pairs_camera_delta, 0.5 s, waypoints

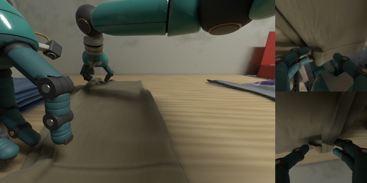R -181 -60 454, -24 55 80, -97 -8 -23, 51, tips 0 -34 145, 12 33 147, -12 33 146. L -117 52 116, 30 94 15, 94 -27 -23, 51, tips 0 35 145, 12 -33 147, -12 -33 146. Base. Head 0 20. Camera 957, 0 -94 -34

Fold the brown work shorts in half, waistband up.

R: position x=+0 y=+0 z=+0 grip=+1 thumb thumb_x=+0 thumb_y=+0 thumb_z=+0 index index_x=+0 index_y=+1 index_z=+0 | L: position x=-2 y=-36 z=+6 rotation rx=+2.1 ry=-3.1 rz=+2.7 grip=-1 thumb thumb_x=+0 thumb_y=+0 thumb_z=+0 index index_x=+0 index_y=+0 index_z=+0 middle middle_x=+0 middle_y=+0 middle_z=+0 | base forward=+0 left=+0 turn_left=+0.0 | head pan=+0.0 tilt=+0.1
